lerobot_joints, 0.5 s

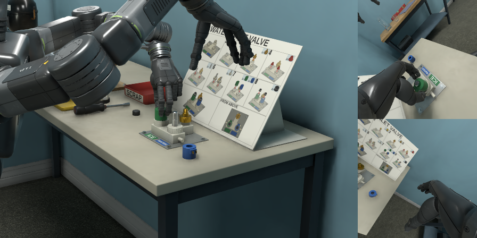R joints 125 48 -81 89 -85 84 -158, 541 -220 282, 0 0 -100, 92 38 0, 96, tips 15 -12 123, 21 106 124, 4 106 125, -13 107 122, -28 104 102. L joints 110 50 -96 106 116 -58 -31, 464 116 77, 0 0 -100, -15 99 0, 45, tips 15 -17 124, 24 -77 125, 6 -77 125, -10 -39 65, -22 -39 59. Torso joints 196. Camera 261 -1452 564, 15 94 -31, 99 -16 1
{"right_j1.pos": 125.3, "right_j2.pos": 48.4, "right_j3.pos": -81.0, "right_j4.pos": 89.4, "right_j5.pos": -85.1, "right_j6.pos": 84.3, "right_j7.pos": -158.0, "right_grip.pos": 100, "right_thumb_x.pos": 14.9, "right_thumb_y.pos": -12.0, "right_thumb_z.pos": 123.1, "right_index_x.pos": 21.1, "right_index_y.pos": 105.6, "right_index_z.pos": 124.2, "right_middle_x.pos": 4.0, "right_middle_y.pos": 106.3, "right_middle_z.pos": 125.3, "right_ring_x.pos": -12.5, "right_ring_y.pos": 106.7, "right_ring_z.pos": 121.6, "right_little_x.pos": -28.1, "right_little_y.pos": 104.4, "right_little_z.pos": 102.2, "left_j1.pos": 110.4, "left_j2.pos": 49.6, "left_j3.pos": -95.9, "left_j4.pos": 105.6, "left_j5.pos": 116.3, "left_j6.pos": -58.3, "left_j7.pos": -30.7, "left_grip.pos": 47, "left_thumb_x.pos": 14.8, "left_thumb_y.pos": -16.6, "left_thumb_z.pos": 124.2, "left_index_x.pos": 23.7, "left_index_y.pos": -77.0, "left_index_z.pos": 125.2, "left_middle_x.pos": 6.1, "left_middle_y.pos": -77.0, "left_middle_z.pos": 125.0, "left_ring_x.pos": -10.1, "left_ring_y.pos": -39.3, "left_ring_z.pos": 64.7, "left_little_x.pos": -21.7, "left_little_y.pos": -39.4, "left_little_z.pos": 59.3, "t1.pos": 196.1}

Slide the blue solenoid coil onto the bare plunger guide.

{"right_j1.pos": 125.2, "right_j2.pos": 48.3, "right_j3.pos": -81.0, "right_j4.pos": 89.2, "right_j5.pos": -85.1, "right_j6.pos": 84.2, "right_j7.pos": -158.1, "right_grip.pos": 100, "right_thumb_x.pos": 14.9, "right_thumb_y.pos": -12.0, "right_thumb_z.pos": 123.1, "right_index_x.pos": 21.1, "right_index_y.pos": 105.6, "right_index_z.pos": 124.2, "right_middle_x.pos": 3.9, "right_middle_y.pos": 106.3, "right_middle_z.pos": 125.3, "right_ring_x.pos": -12.6, "right_ring_y.pos": 106.7, "right_ring_z.pos": 121.6, "right_little_x.pos": -28.2, "right_little_y.pos": 104.3, "right_little_z.pos": 102.2, "left_j1.pos": 112.4, "left_j2.pos": 39.0, "left_j3.pos": -89.6, "left_j4.pos": 92.7, "left_j5.pos": 126.6, "left_j6.pos": -71.2, "left_j7.pos": -44.2, "left_grip.pos": 47, "left_thumb_x.pos": 14.9, "left_thumb_y.pos": -16.5, "left_thumb_z.pos": 124.2, "left_index_x.pos": 23.7, "left_index_y.pos": -76.9, "left_index_z.pos": 125.1, "left_middle_x.pos": 6.0, "left_middle_y.pos": -76.2, "left_middle_z.pos": 125.0, "left_ring_x.pos": -10.1, "left_ring_y.pos": -39.8, "left_ring_z.pos": 65.5, "left_little_x.pos": -21.1, "left_little_y.pos": -39.6, "left_little_z.pos": 58.5, "t1.pos": 196.5}
